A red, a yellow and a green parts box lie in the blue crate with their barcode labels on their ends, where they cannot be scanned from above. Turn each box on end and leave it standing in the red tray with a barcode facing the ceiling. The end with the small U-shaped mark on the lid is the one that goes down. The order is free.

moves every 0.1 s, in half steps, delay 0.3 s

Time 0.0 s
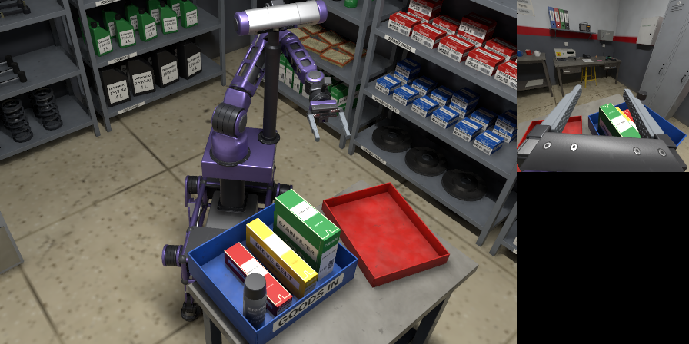C542 R562727533513513402401502487080e520716677

hold
R507488512498500501500
R519470531494502501500e474496512
R528448553490506499500e460492515
R534432568488508499500e462498518
R540420583485512501500e471504518
R543412593485514501500e483508514
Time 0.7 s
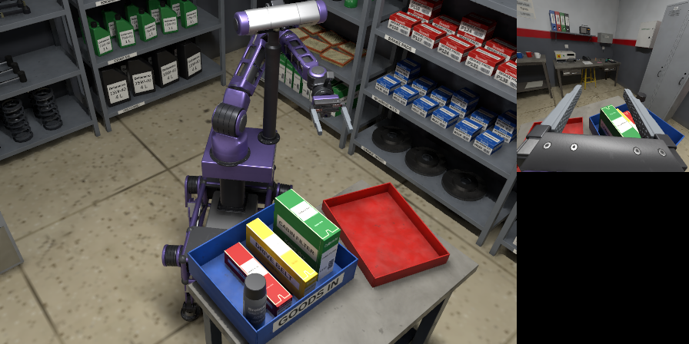C542 R565722538512510401401501488080e517716679

R541410594487514500500
R540410595489514501500e493490495
R538406595495512503500e490472481
R531402592498508501500e494470476
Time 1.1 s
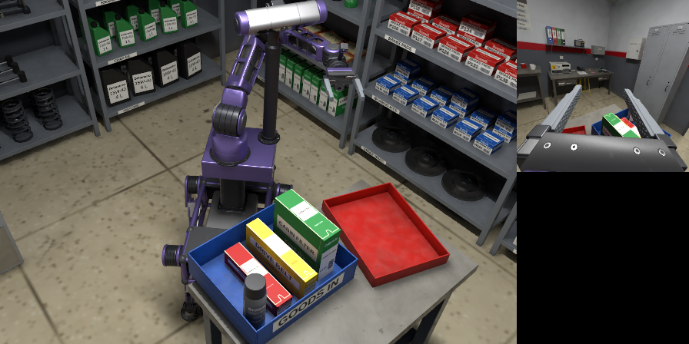C542 R574704557503499400400500497080e510716682

R520398584503504501500e494468472
R504392575509498500500e488460465
R472390554520496496500e466436441
R438400524531498495500e453422421
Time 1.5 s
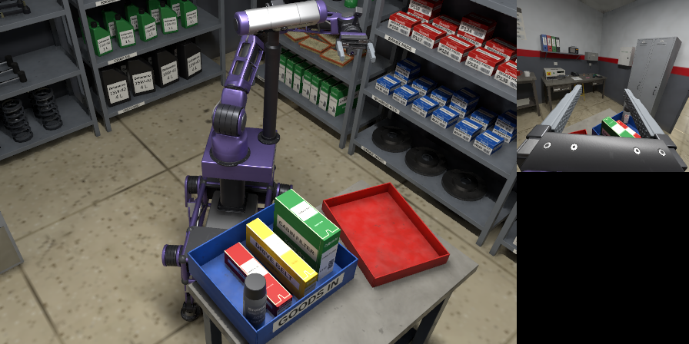C542 R581683578496496400400498504080e508712679

R406422489540500494500e442424413
R386454461544500497500e428432409
R376488447542502502500
R370512445540506506500
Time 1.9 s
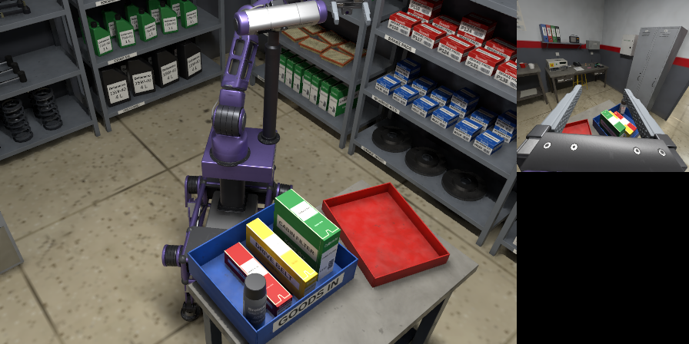C542 R572660588498516401400501502080e502699667

R370526452535506511500
R370534452531504515500e440500498
R370538452527500517500e444508510
R371540451523498517500e443510512
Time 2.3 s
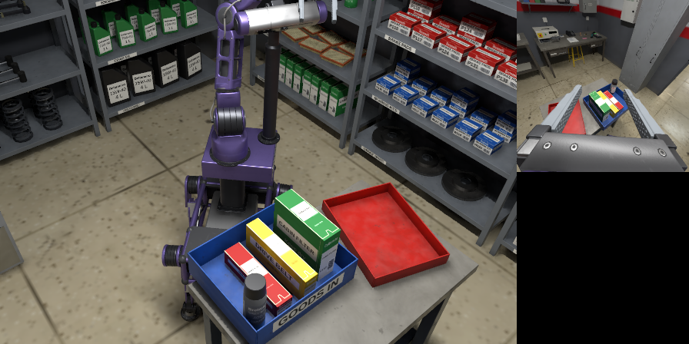C542 R545658578496545411400498503080e485688651

R370544449520496516500e444514514
R374546452517494514500
R377550457514494509500e430520508
R378558459510494506500e421526509
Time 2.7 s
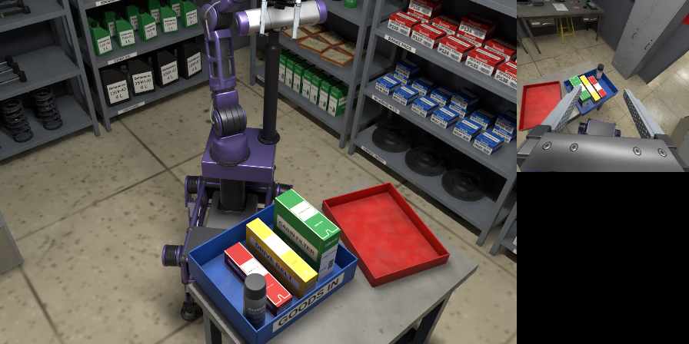C542 R517667567490561421401485500080e472689652

R384570458506496499500e427536521
R395580461501500493500
R405588463497506486500
R411596462496510480500
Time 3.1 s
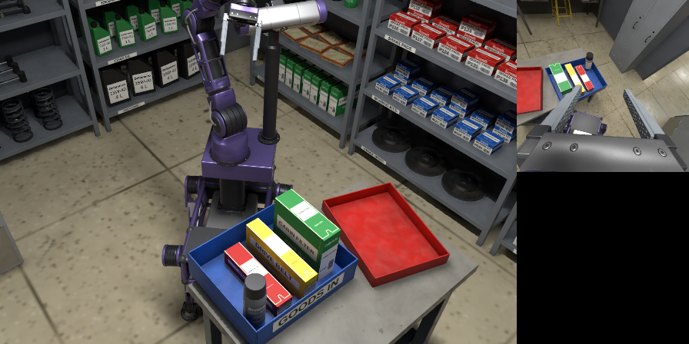C542 R490679558491567427402479493080e456694655

R417600460494516476500
R418604462492520473500
R420604466490522469500
R421606468488524470500
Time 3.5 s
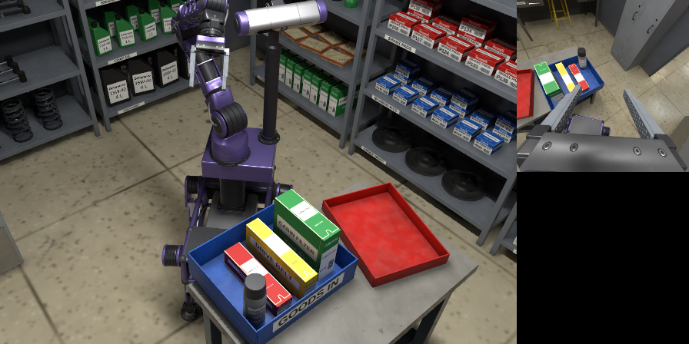C542 R469699549496567426400492498080e444704662

R428598471489522476500
R432588475492520481500
R445568482496516488500
R460550490497512495500
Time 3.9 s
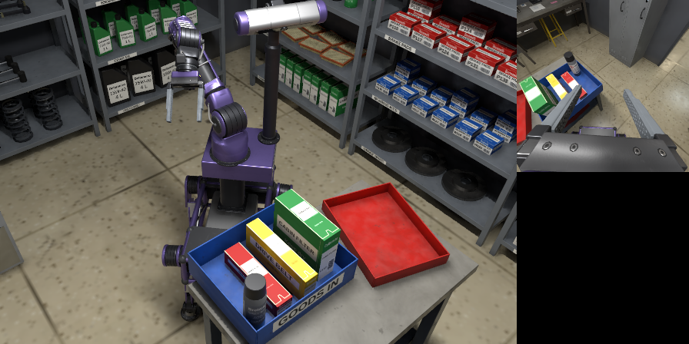C542 R452722541497562422402514515080e440714671

R477528494498508496500
R490510499
hold
hold
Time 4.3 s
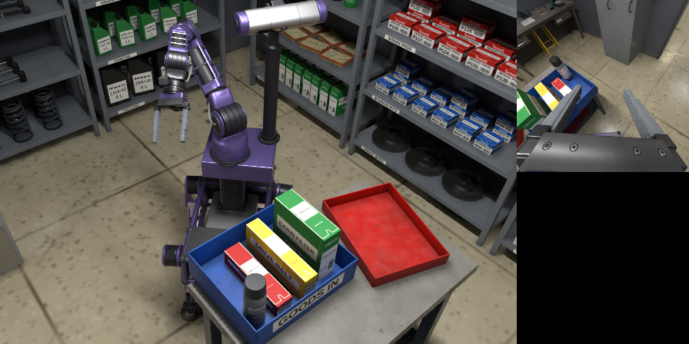C542 R441736537494560420405522524080e441716674

hold
R502500499
R500502496499502498500
R497504490497506495500
R496506484496508488500
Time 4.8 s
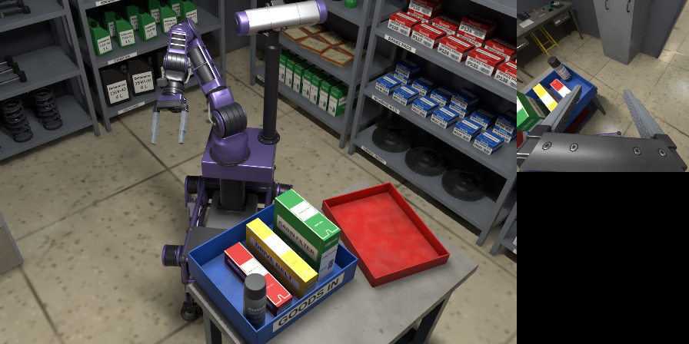C542 R441736537494560420406523525080e441716674

R493508479496512484500
R490510473494516480500
R488514470491520475500
R482516467489524472500e516472480
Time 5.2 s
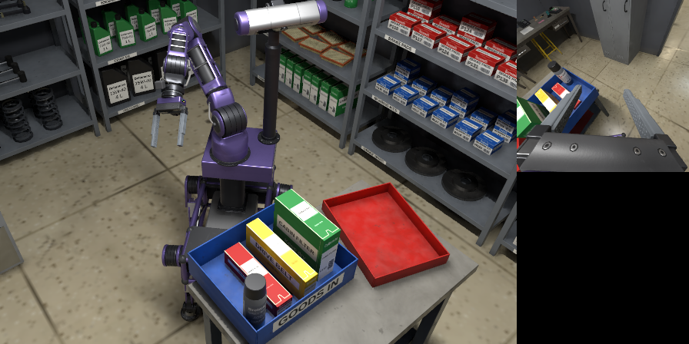C542 R440738534494559419409529528080e442714673

R477518465487526468500
R474522464485528465500
R468524465484532461500
R461524469482536458500e531458461
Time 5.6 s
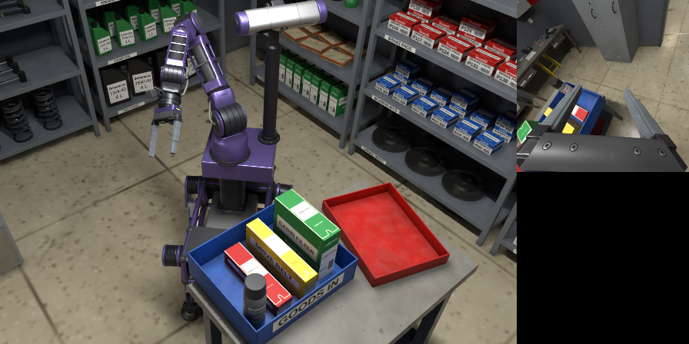C542 R437741527492555417422548540080e446708669

R452526474480538454500e529460457
R446526479477538453500
R440524485473540453500
R432522496470542453500e541456437
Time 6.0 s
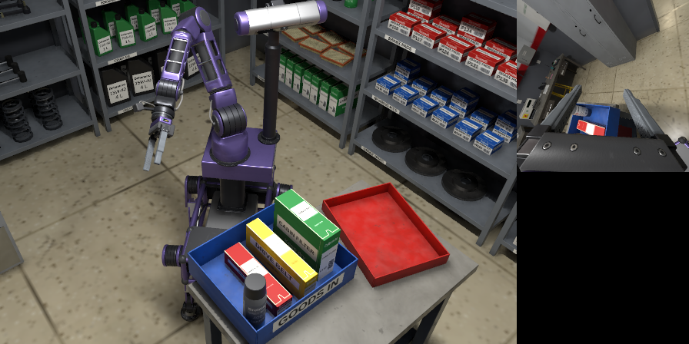C542 R429746520486547413453574548080e452699661

R429518507465542453500e546456430
R427512517461540453500e543462427
R422506528459540454500e540468422
R423500539457538457500e538472418
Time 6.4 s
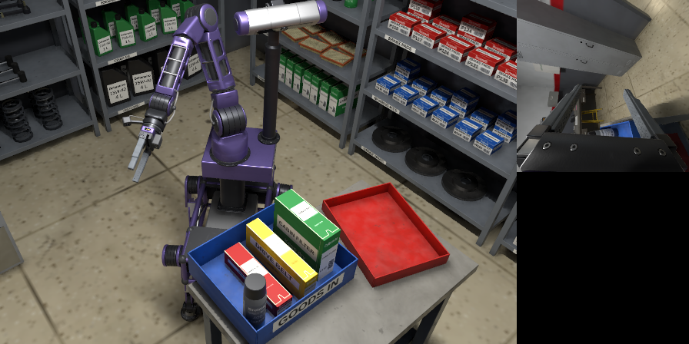C542 R415752517474536410499593537080e459691650

R429490550452534462500e534478416
R434480558449530464500e532484412
R444472564450524470500e530488411
R465478540478510496500
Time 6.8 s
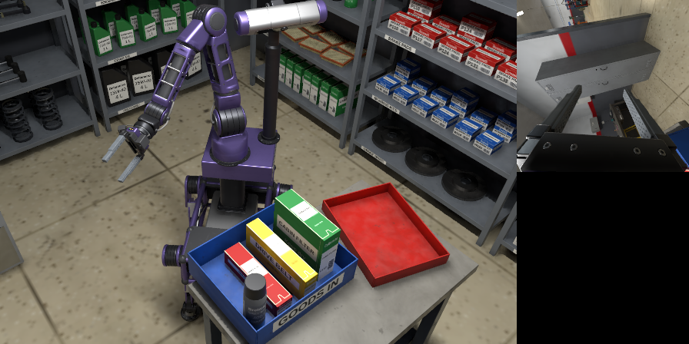C542 R398753524457518412538593501080e467683633

R493496488524492537500
R508512452555482564500
R511520449563478571500
R509522454564476572500e504502482
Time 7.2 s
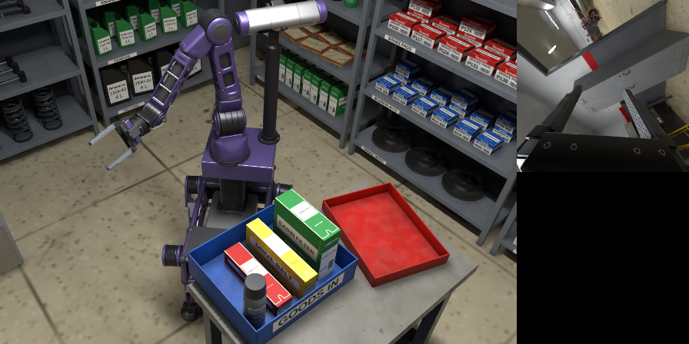C542 R388748534448504415545586476080e473681616

R508522459559476571500e502502483
R505522463555476568500e504502478
R503520467553474565500e504502478
R501518472548474560500e503502480
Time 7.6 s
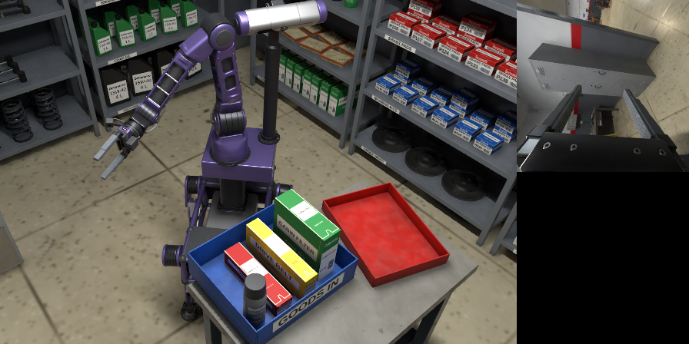C542 R390753523457519412493597525080e476681608

R498518476545476558500e503504480
R498516479541476555500e504504482
R497514481536476551500e502502483
R496510484533478544500
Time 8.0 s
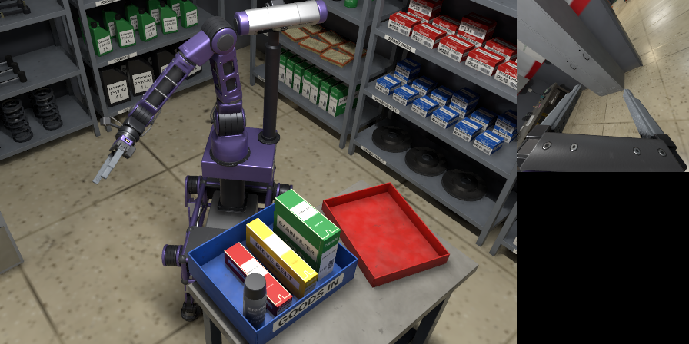C542 R390757516462534414443565551080e477681603

R495510487531482540500
R495508487526484536500
R496506488521486527500e500502491
R496504493517488523500e496500497
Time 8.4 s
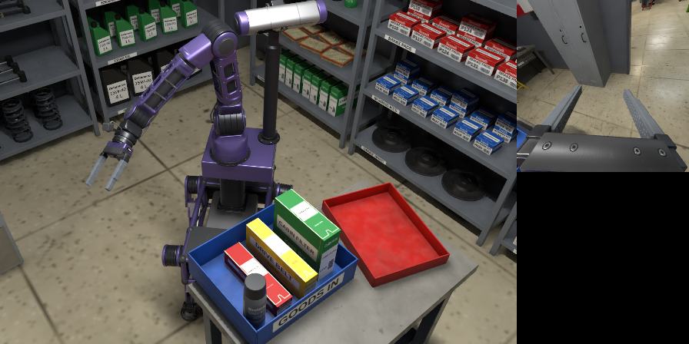C542 R390760512462543418417524551080e477682599

R496502497512490518500
R498502496508494511500
R498502496506498506500
hold
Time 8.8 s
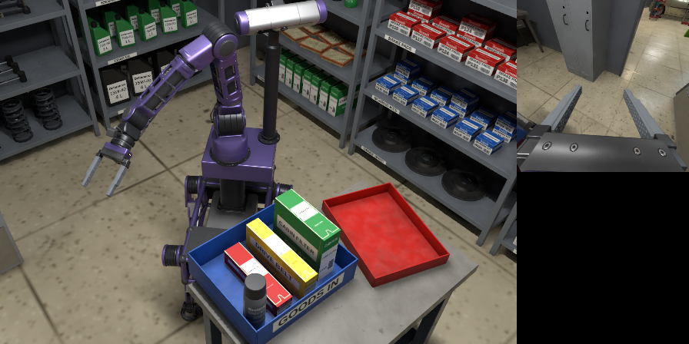C542 R389761510461547421410498543080e478682597

hold
R504500495
R518502465504506498500
R537504430506512494500
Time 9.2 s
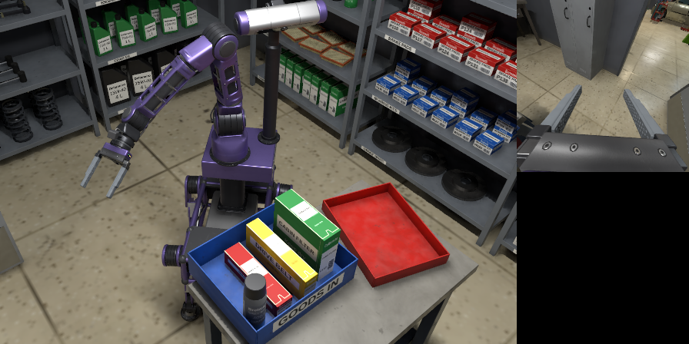C542 R388762510461548422409493541080e478682596

R562504408508516493500
R578502404508516493500
R594500409505508493500
R604500414502500492500
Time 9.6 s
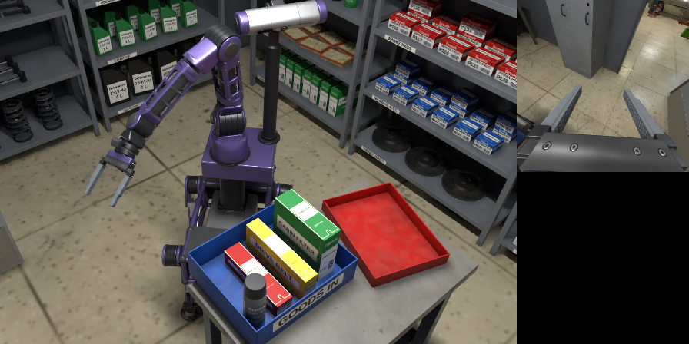C542 R394762499457552426412494546080e480683594

R616498424500488491500
R621498430498480492500
R627496441496474493500e494500506
R632498449497470495500e490498507
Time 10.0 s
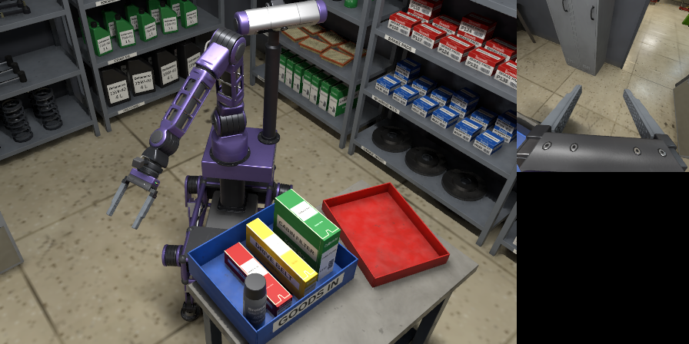C542 R416762480458557429413497550080e484684590

R633498460498468496500e492498507
R640502465501468497500e493498504
R642500478501468497500e491498505
R641496488500468500500e488498507
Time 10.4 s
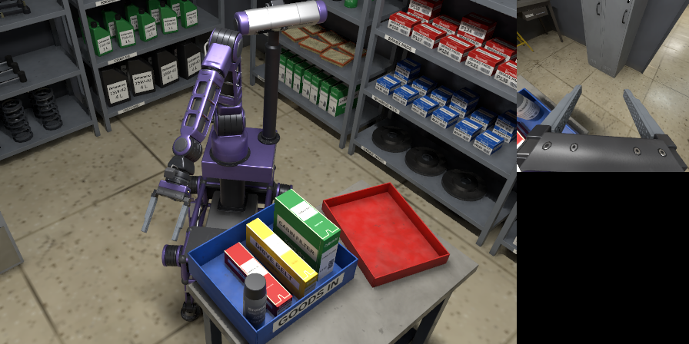C542 R445762467475557422405502531080e483683592

R643496496502468504500e488500507
R643496505505470504500e489500506
R641496517506470506500
R640496529509470509500
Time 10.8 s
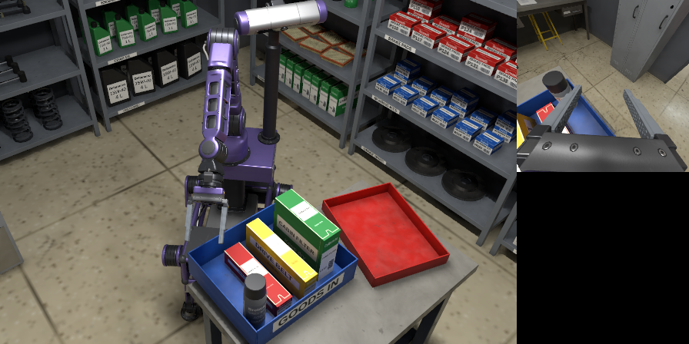C542 R476761463495558418400502508080e481683593

R638500541515470510500
R630504552520468512500
R624510570525464512500
R617518582529462512500e468506483
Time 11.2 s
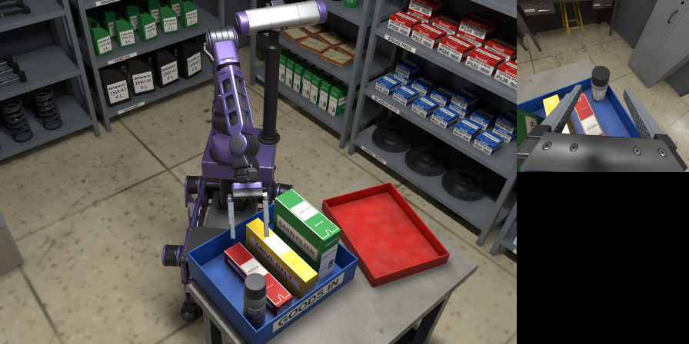C542 R507760468509563423401496486080e480683594

R610532595533460512500e441516457
R594542599534460509500e428528434
R575544589530466504500e435534430
R553542569522474502500e460530442
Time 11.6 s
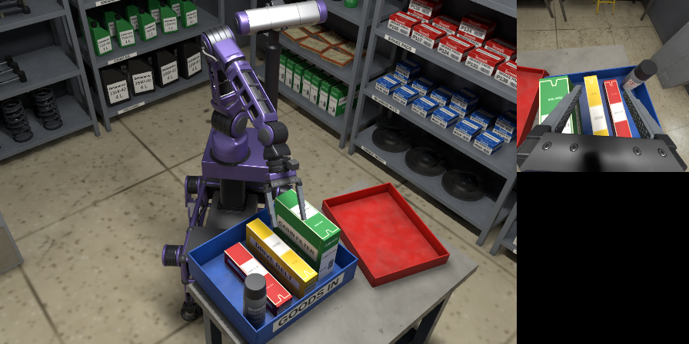C542 R534763485521578441409493458080e477683594

R527526538512486501500
R509510513
hold
hold
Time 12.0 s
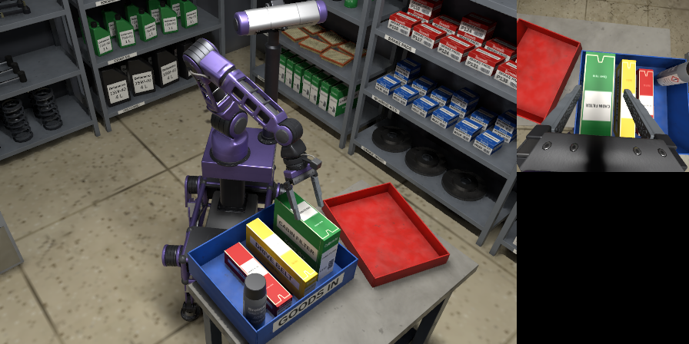C542 R548772503529588463422500438080e465689580

R493516508497500499500
R485536519495500496500
R479552529493500495500
R472566533492500493500
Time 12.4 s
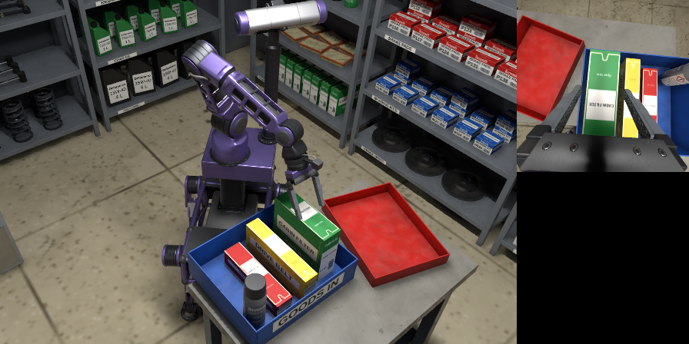C542 R548773503530588463422500438080e465689580

R473570535492500493500
R475564529492500493500
R483548523493500495500
R488532516495500496500
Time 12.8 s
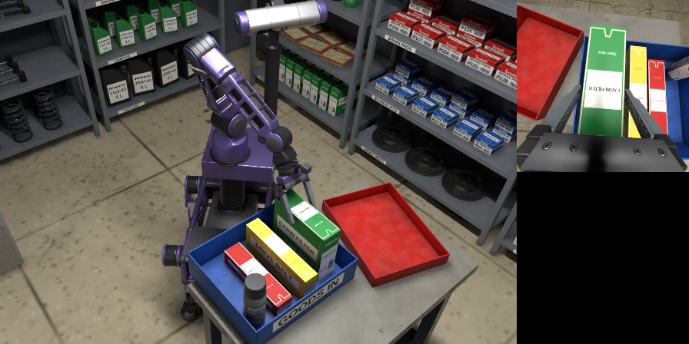C542 R543785510534584458422500438080e465687586

R493518508
R497508504
hold
R500500500
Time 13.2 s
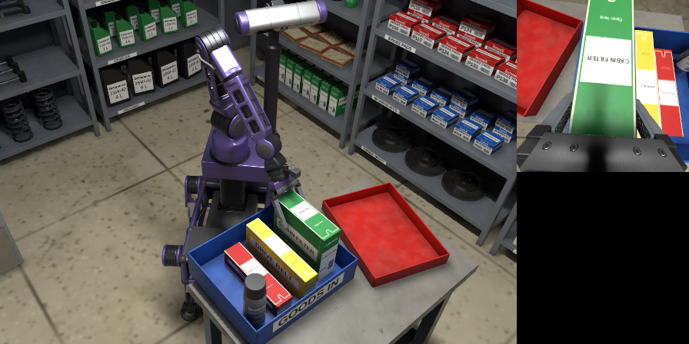C542 R540795514537581454422500438080e473684592

R500498500500500500479
hold
hold
hold
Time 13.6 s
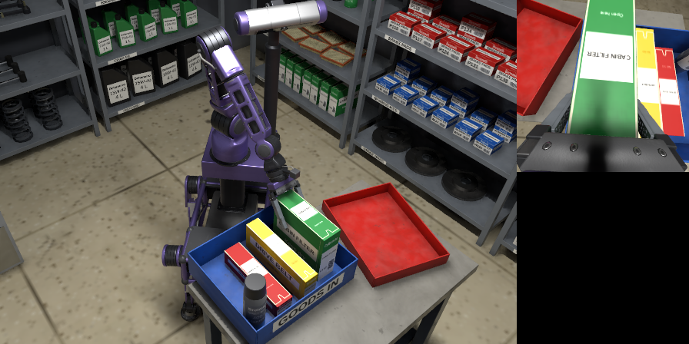C542 R539795515537581454422500438080e474684592

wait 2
R501488497
R503472496
R511444487
R520418478
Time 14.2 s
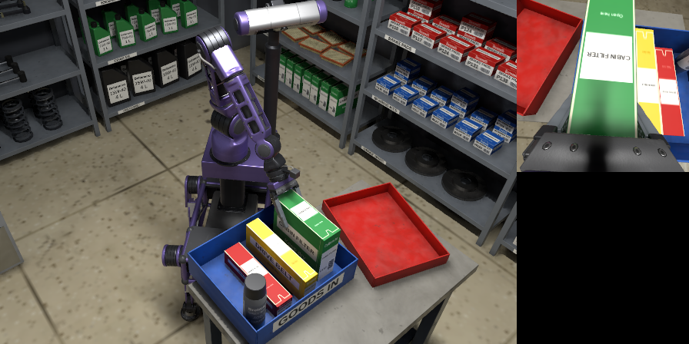C542 R539795515537581454422500438070e474684592

R526392468
R532388458e475508495
R534406457
R529430466
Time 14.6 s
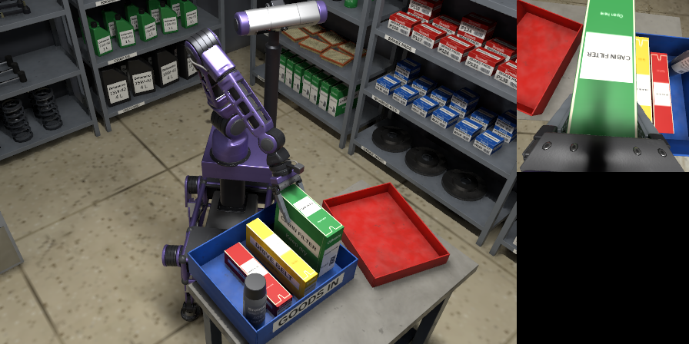C542 R541786513535583456422500438070e464686591

R516458480
hold
hold
hold
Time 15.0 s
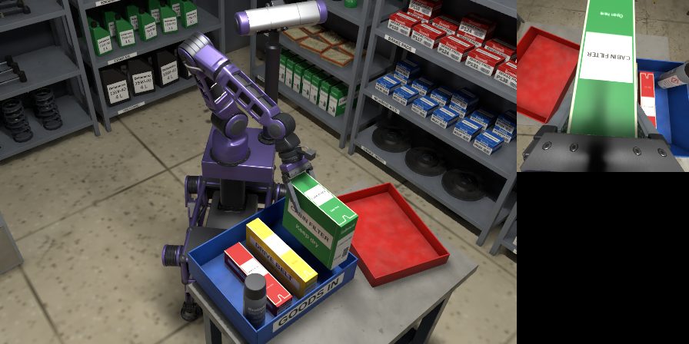C542 R547767505535583456422500438070e461687588

R524490489490488503500
R551486481483476511500
R573484479477466517500
R581484481473458521500
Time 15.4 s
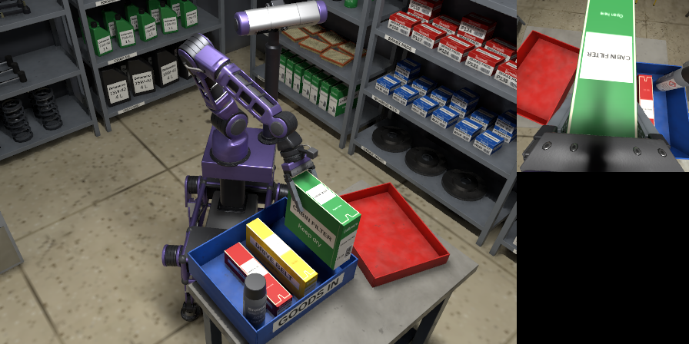C542 R548765504536582456423499437070e461688587

R592486485469450526500
R596488493466444530500
R597488507463440533500
R593488516460438535500
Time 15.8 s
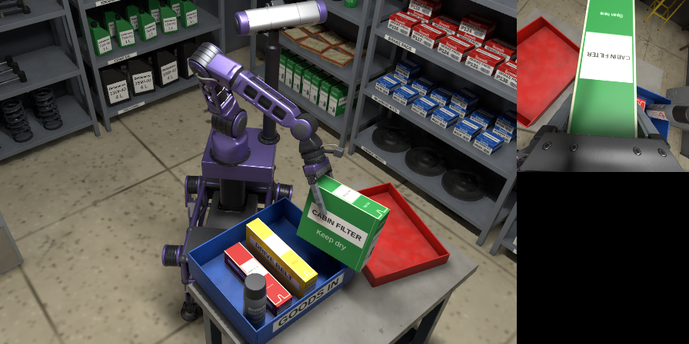C542 R564764499534581453445476420070e470690577

R589488530457438539500
R583490540458442541500
R581492549458442541500
R578494556459442542500
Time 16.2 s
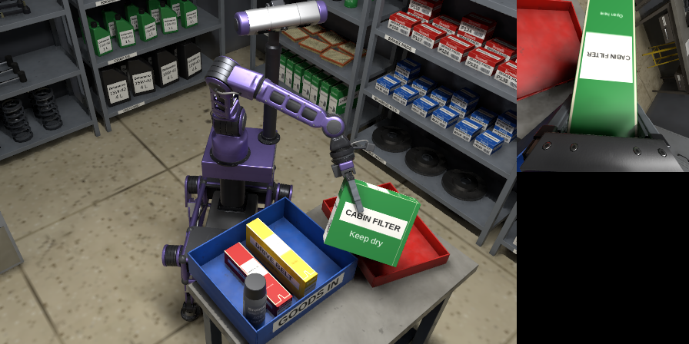C542 R585764501533578447497445417070e482695566

R570496562460444544500
R566498564459446547500
R560502565459448547500
R557506567460450549500
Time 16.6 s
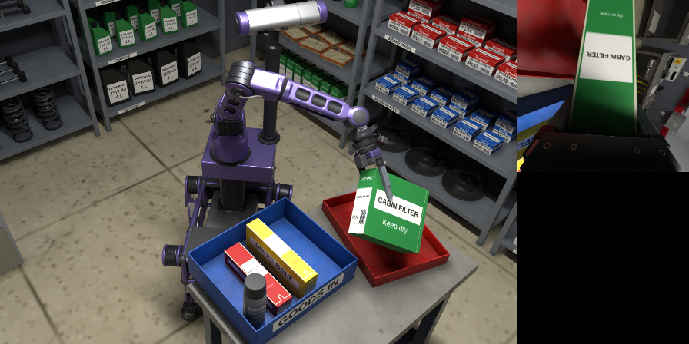C542 R602765511531573439552433447070e496697565

R549510566463452549500
R546514564466454550500
R540520558469458544500
R535524552471464538500
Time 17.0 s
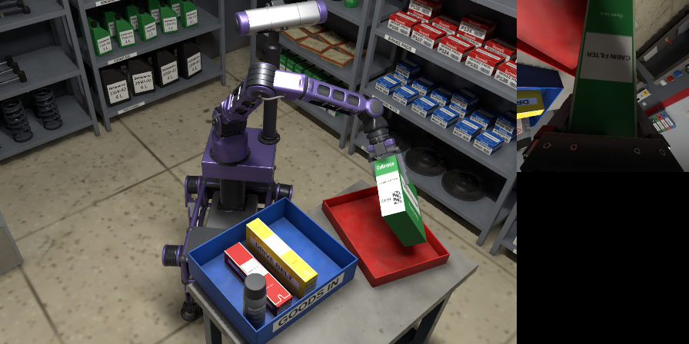C542 R615767526529566431588453493070e510699567

R526530540476472531500
R520538533482480526500
R509548518490488515500
R500550504
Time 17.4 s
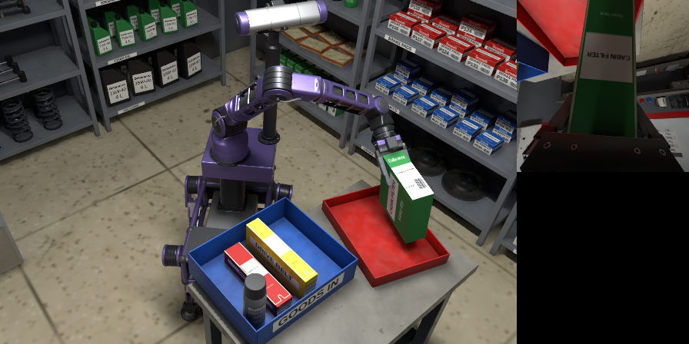C542 R624773538529560426595488528070e523703570

R496540502
R498524501
R499512503
R498504501
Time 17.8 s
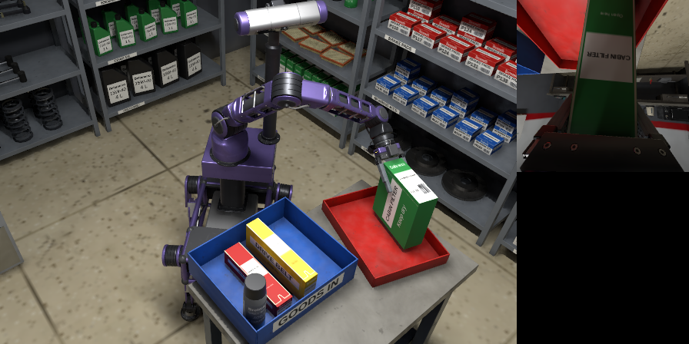C542 R626785541529560425593499536070e530708570

hold
hold
R498494501496500500500
hold
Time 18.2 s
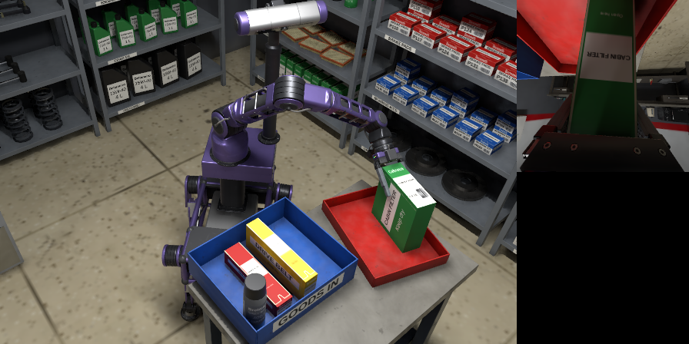C542 R626789541529560425593499536070e532710569

R500498500498500501510
hold
R498502501
hold
hold
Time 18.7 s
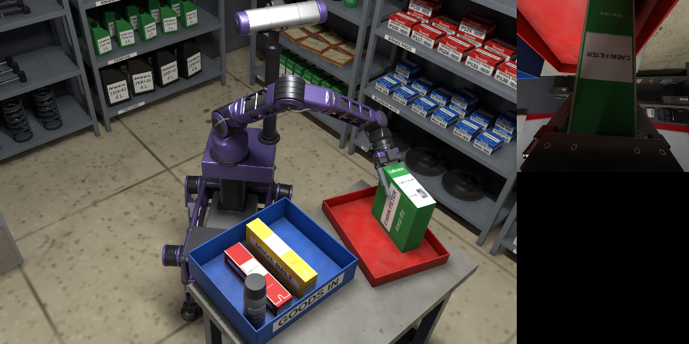C542 R626788541529560425593500536076e532710569

hold
hold
R494494514
R488484532503500501500
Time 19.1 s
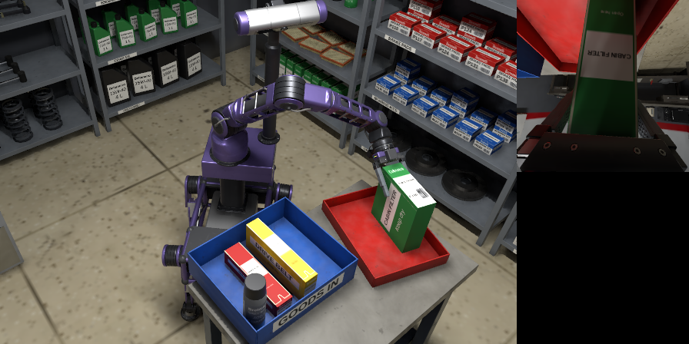C542 R626789541529559425593500536080e532710569

R482478551505500502500e486482512
R477478562509502504500
R471478577514502504500
R468476583516502505500
